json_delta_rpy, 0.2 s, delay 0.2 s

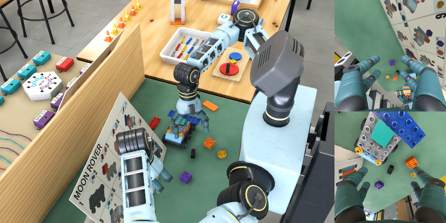R 333 -117 998, -15 21 -97, -80 -60 0, 94, tips 19 -55 132, 19 55 131, -19 55 132, -19 -55 131. L 332 184 1094, -8 -25 -97, 95 -32 0, 43, tips 19 30 131, 19 -29 131, -19 -30 131, -19 30 131. Base. Camera 39 718 1973, 29 -64 -71, -92 -39 -3

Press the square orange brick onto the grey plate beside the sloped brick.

{"right": {"position": {"x": -25.8, "y": -10.6, "z": -6.2}, "rotation": {"roll": 1.1, "pitch": 1.6, "yaw": 13.0}, "grip": 0.57, "thumb": {"thumb_x": 0.0, "thumb_y": 6.9, "thumb_z": -0.1}, "index": {"index_x": 0.0, "index_y": -6.3, "index_z": 0.2}, "middle": {"middle_x": 0.0, "middle_y": -6.2, "middle_z": 0.2}, "ring": {"ring_x": 0.0, "ring_y": 6.8, "ring_z": 0.2}}, "left": {"position": {"x": -0.1, "y": -0.4, "z": 0.1}}}
